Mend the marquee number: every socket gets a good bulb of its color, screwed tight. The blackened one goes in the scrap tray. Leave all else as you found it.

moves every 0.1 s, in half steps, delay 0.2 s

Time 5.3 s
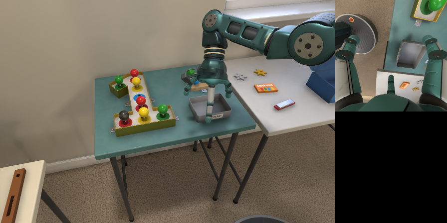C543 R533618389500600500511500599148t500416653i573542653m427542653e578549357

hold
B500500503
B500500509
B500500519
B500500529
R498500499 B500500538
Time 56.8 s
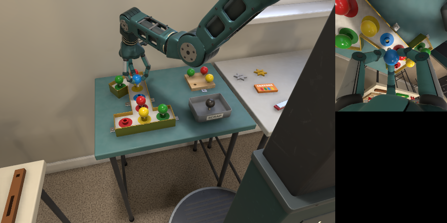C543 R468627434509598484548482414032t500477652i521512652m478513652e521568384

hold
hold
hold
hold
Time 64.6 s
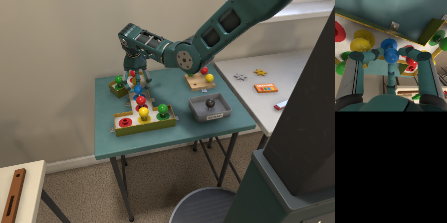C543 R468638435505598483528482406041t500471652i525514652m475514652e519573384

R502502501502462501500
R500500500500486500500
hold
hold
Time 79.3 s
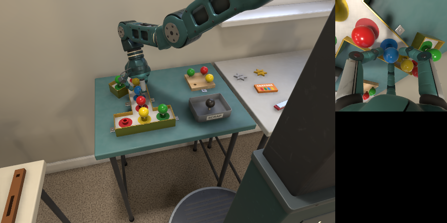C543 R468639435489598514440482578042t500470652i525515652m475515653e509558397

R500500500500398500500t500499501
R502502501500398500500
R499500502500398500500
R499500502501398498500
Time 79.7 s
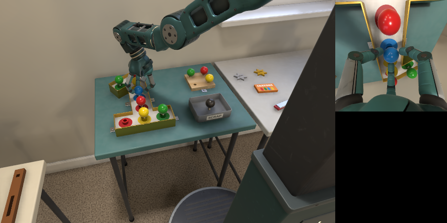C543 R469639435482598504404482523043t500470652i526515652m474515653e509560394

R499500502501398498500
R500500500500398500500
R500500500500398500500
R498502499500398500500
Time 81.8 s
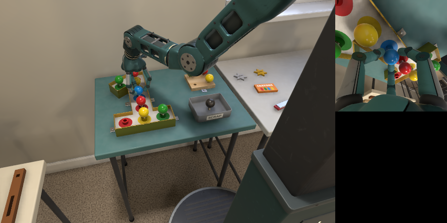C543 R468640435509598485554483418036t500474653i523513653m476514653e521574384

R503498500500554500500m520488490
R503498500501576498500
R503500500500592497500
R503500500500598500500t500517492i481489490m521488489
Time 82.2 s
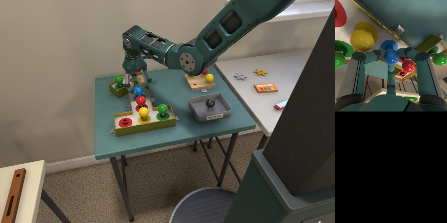C543 R468640435504598483526482405033t500476652i521512652m478513652e519573384

R503498500500600500500t500519491i479488488m523486487
R503498500500602500500t500521490i476486486m526485485
R501498498501600498500i475486485m527484484
R501498498501600498500t500521490
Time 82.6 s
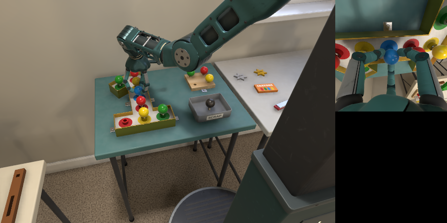C543 R468640435491598484455482413032t500476652i521512652m478513652e515569387

R501498498500600500500
R500498500500600500500
R498498499498600499500
R498498499498602499500
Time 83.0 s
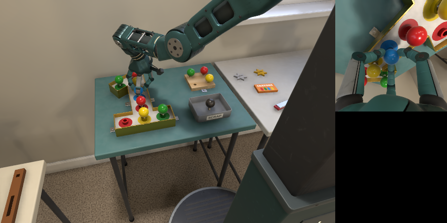C543 R469640434483598494407482467032t500476652i521512652m478512652e511563391

R500498500500600500500
R500498500500584500500t500520491i478487487m523486487
R499498502500566500500t500522489i475486485m526485485
R499500502500538500500
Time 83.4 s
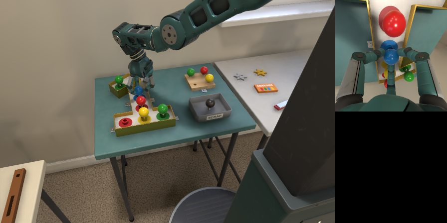C543 R469640434483598505406482530032t500476652i521512652m479512652e508559395

Ri476486486
Rm524485486
hold
Rt500517492i481489490m518489490
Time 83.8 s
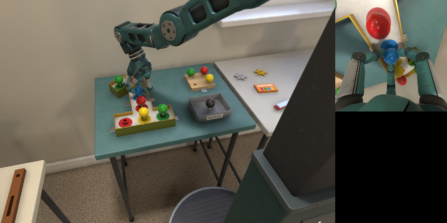C543 R469640434486598510419482556031t500476652i521512651m480512652e508557396

R499500502497504500500t500506498i493496498m507496498
Rt500499500i500500501m499500500
R499500502500500500500t500499500i501500500
R500500500500494500500t500499500i501501500m498501500
R500500500500474500500t500499499i502501499m498501500
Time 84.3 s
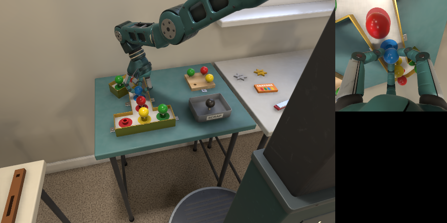C543 R468639434486598510420483557034t500473653i522513652m479512652e508557397

R502500501500452500500t500497499i503502499m496502500
R502498501500432500500t500497499
R500498503500416500500i502501500
R499498502500408500500t500499500i501501501m498501500
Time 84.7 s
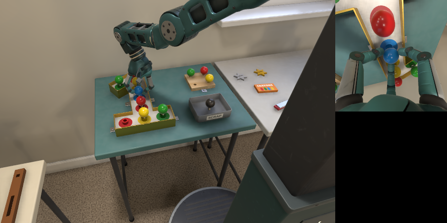C543 R468639435483598506408482535040t500471652i525514651m476514652e508559395

R499498502502408501500
R500498500502408501500
R500498500500408500500i501500501
R500498500501408498500
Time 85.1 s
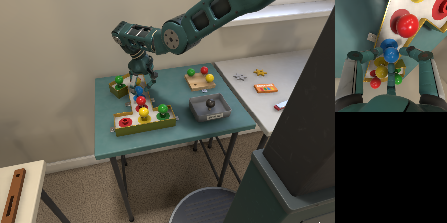C543 R468639435483598494407482469044t500469652i526515652m474515652e511564390

R499500502503412500500
R500500500500424500500m499500501
R500498500500442500500
R499490502500468500500
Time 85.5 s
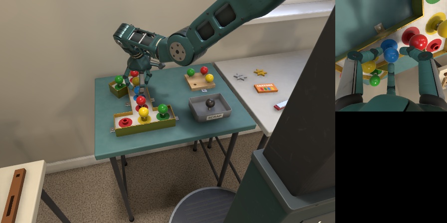C543 R468639435491598485446483418045t500469652i527516653m474515652e515569387

R500480500
R501464498
R503452500
R514450508
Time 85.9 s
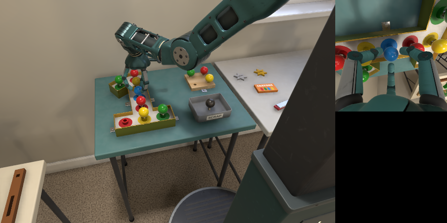C543 R468635435494598484464483408046t500469652i527516653m473516653e516571386

R529458518
R550470530502502501500
R566482542503504500500
R580494550501506498500
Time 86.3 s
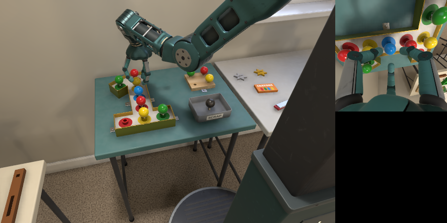C543 R473625437494599484464483408046t500469652i527516653m473516653e520572386

R585502553501506498500
R589506554504506498500
R589506554504506498500
R587506554504504498500
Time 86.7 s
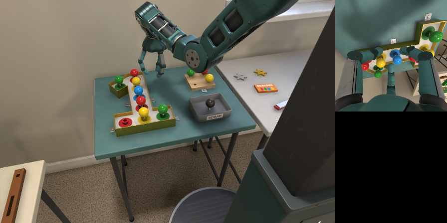C543 R490624448493599486460484410046t500469652i527516653m473516653e529575390

R587506554504504498500
R589506554502506497500
R588506555501506498500
R588506555503506500500
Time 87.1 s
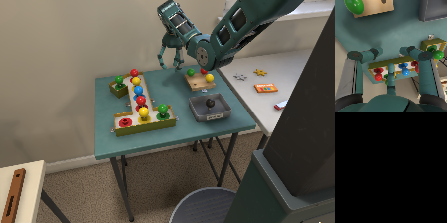C543 R510626460494599488456487411046t500469652i527516653m473516653e536575394

R588506553504506498500
R585506553504506498500
R580506550504504498500
R570510543504504498500
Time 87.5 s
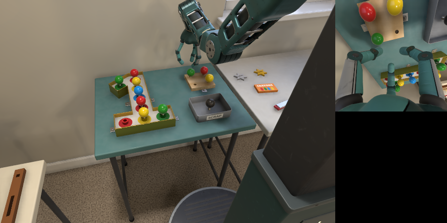C543 R527627471494599490453488413046t500469652i527516653m473516653e542573399

R556512535
R540518526501502498500
R526522516501502498500
R513520506
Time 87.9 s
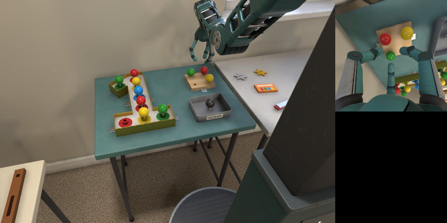C543 R542629480495600492450490414046t500469652i527516653m473516653e548570405

R503514502
R499510502
R498506499
hold
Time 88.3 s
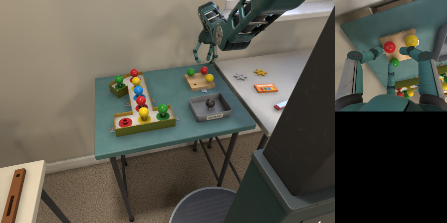C543 R546634483495600492449491414046t500469652i527516653m473516653e549568407

hold
R500500500
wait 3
R499508502
R499516502
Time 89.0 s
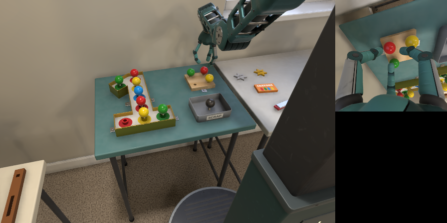C543 R546634483496600492449491414046t500469652i527516653m473516653e549568407

R500526500
R500536500
R500538500
R500534500
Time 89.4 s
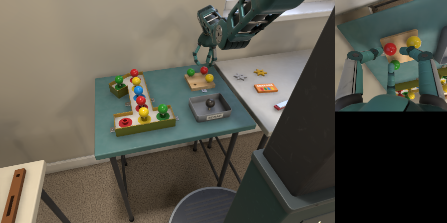C543 R545639483495600492449491414046t500469652i527516653m473516653e549567408

R500526500
R500516500
R500506500
R500502500
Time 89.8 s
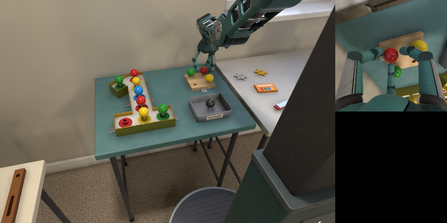C543 R545645483496600492449491414046t500469652i527516653m473516653e549565410

hold
hold
hold
Rt500504501i495497500m505497500
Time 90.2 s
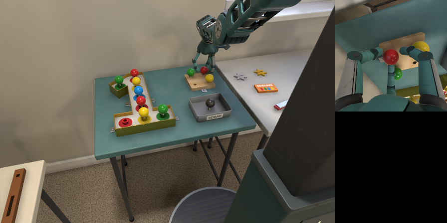C543 R545646483496600492449491414046t500469652i527516653m473516653e548565411

hold
Rt500504501i495497500m505497500
Rt500506500i495497500m505497500
Rt500505498i495497498m506497498
Rt500512494i485491492m516491492
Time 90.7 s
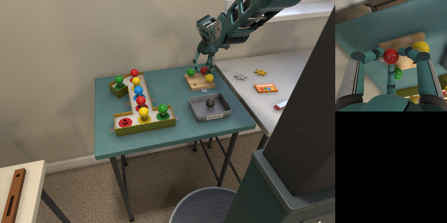C543 R545646483496600492449491414036t500473653i523513653m477513653e548565411

Rt500519490i475486485m525486485
Rt500522489i473484483m528484483
R500496500t500521490i474485484m527485484
R500486500
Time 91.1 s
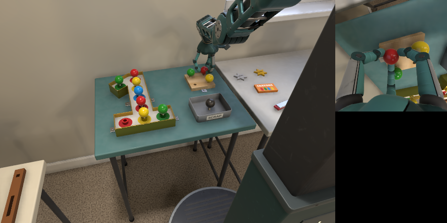C543 R545646483495600492449491414033t500475652i521512652m479512652e548565410

R500474500i474485485
R500464500
R500458500
R500458500
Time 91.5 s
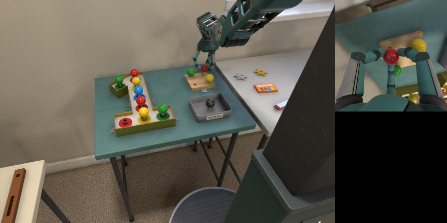C543 R545641483496600492449491414033t500475652i521512652m479512652e549567408

R500466500500500500500
R500476500
R500486500
hold
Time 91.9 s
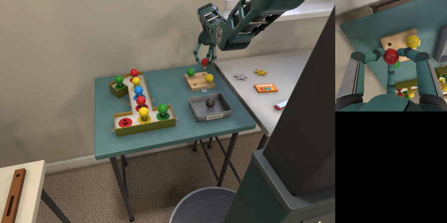C543 R545634483496600493449491414033t500475652i521512652m479512652e549568407

hold
hold
R500494500
R500482500e500482500
R500466500e500464500
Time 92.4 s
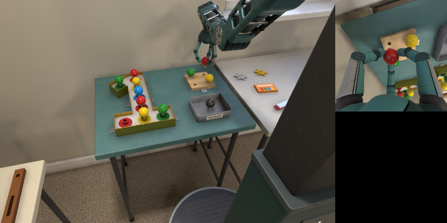C543 R545633483495600492449491414033t500475652i521512652m479512652e549568407

R500456500e500456500
R500456500e500458500
R500464500e500460500
R500480500e500472500
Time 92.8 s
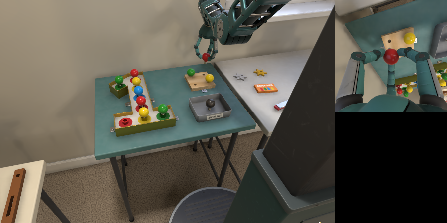C543 R545626483495600492449491414033t500475652i521512652m479512652e549562407

R500494500
hold
hold
hold
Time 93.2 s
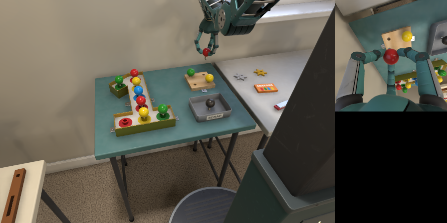C543 R545621483495600492449491414033t500475652i521512652m479512652e549557407

R498498499
R493500493500498500500
R484500484500494500500
R474500474500488500500
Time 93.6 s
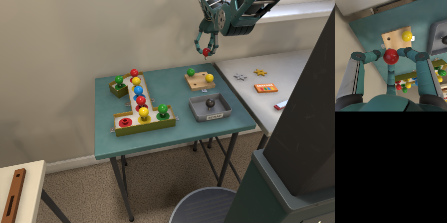C543 R545621482496600492450491414033t500475652i521512652m479512652e549557406

R464500464500484500500
R452500451500478500500
R440500440500472500500
R433500432500470500500
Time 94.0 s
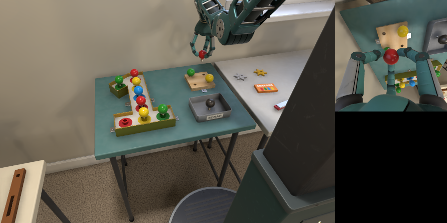C543 R537621475497600492461491409033t500475652i521512652m479512652e547563399

R429500430500468500500
R426500428499468502500
R426500428499468502500
R426500428499466502500
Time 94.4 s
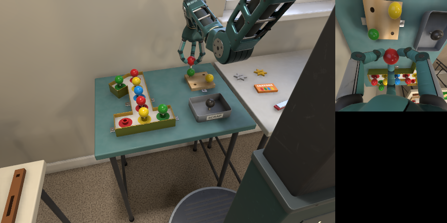C543 R522621459499600492483492402033t500475652i521512652m479512652e544569386

R426500428499466502500
R428500429498468499500
R427500426498468499500
R426500428499468502500
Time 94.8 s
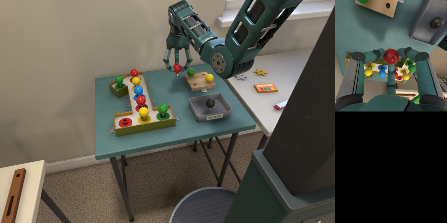C543 R506621444501600492508492401033t500475652i521512652m479512652e542573376

R428500429499468502500
R428500429499468502500
R426500428499466502500
R426500428500466500500
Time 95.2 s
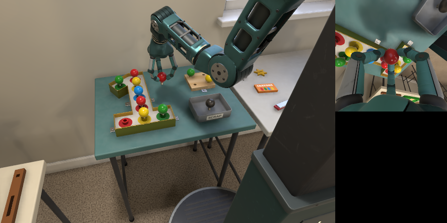C543 R492621430503600492529492405033t500475652i521512652m479512652e540574371

R428500429500468500500
R428500429499468502500
R428500429499468502500
R434504434499470502500
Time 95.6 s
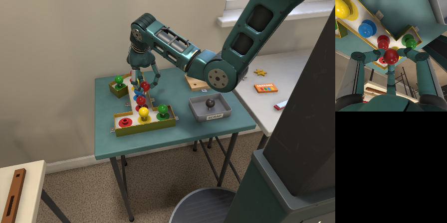C543 R474621412505600493555492417033t500475652i521512652m479512652e535574366

R441508441497474500500
R452514454499480502500
R464522464500484500500
R481530479500490500500
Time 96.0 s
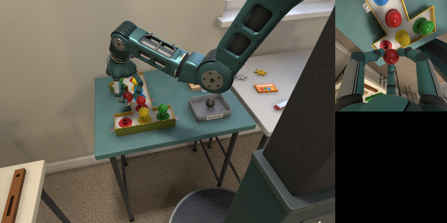C543 R461623399506600494570491429033t500475652i521512652m479512652e530572363

R491532491499496502500
R498526499
R502516501
R502510501
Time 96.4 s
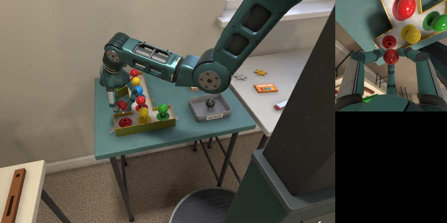C543 R458629396507600494574491433033t500475652i521512652m479512652e528572363

R500506500
hold
R500500500
hold
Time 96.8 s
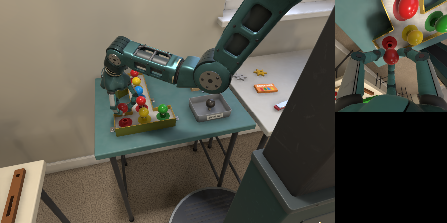C543 R458631396506600494574491433033t500475652i521512652m479512652e529572363

hold
R501510498
R504520498
R504526498
R500526500
R500518500
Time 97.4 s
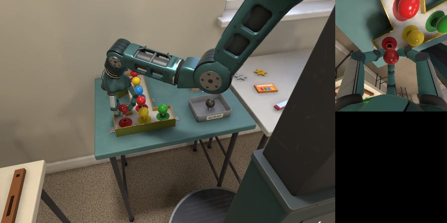C543 R458633396506600494574491433033t500475652i521512652m479512652e529572363

R499510502
R499506502t500520491i474486485m527485483
R499506502
hold
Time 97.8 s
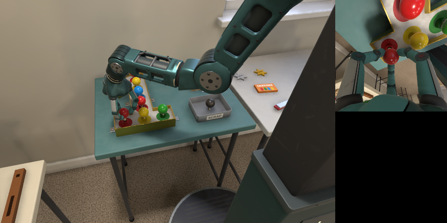C543 R458637396506600494574491433033t500475652i521512652m479512652e529572363

R497504500
R499502502
hold
hold
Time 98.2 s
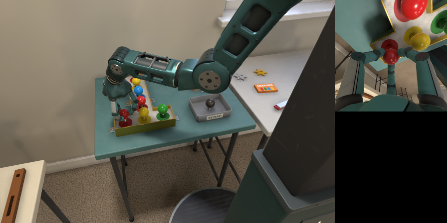C543 R458638396507600494574491433033t500475652i521512652m479512652e528572363

R499502502502526501500
R500502503502556501500
R500502503500580500500
R502502501500598500500
